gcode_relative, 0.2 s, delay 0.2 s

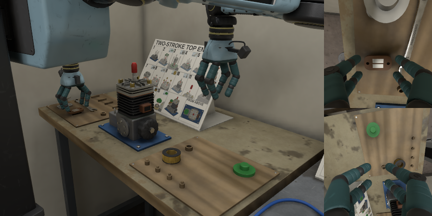R 382 -233 195, 0 1 -100, -94 34 0, 26, tips 19 -20 130, 19 21 131, -19 21 131, -19 -21 131. L 359 360 37, 0 0 -100, 99 -13 0, 63, tips 19 40 131, 19 -40 131, -19 -40 131, -19 39 131. Base. Camera -278 -561 412, 74 57 -34, 61 -79 0

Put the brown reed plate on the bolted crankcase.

T1 G91 G1 X0.0 Y0.0 Z0.0 A0.0 B0.0 C0.0 S25.3
T2 G91 G1 X0.3 Y0.8 Z-4.3 A0.0 B0.0 C0.0 S63.5
